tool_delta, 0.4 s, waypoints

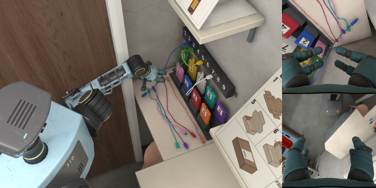R -129 675 122, 0 100 0, 49 0 87, 112, tips 19 -66 131, 19 66 131, -19 66 131, -19 -66 131. L 8 1052 883, 37 85 38, -90 22 37, 26, tips 19 21 109, 19 -21 109, -19 -21 109, -19 21 109. Base. Camera 1240, -5 80 60, 100 6 0

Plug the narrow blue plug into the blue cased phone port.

R500500500 L533540551487521587499t500500500i500500500m500500500r500500500 B500500500
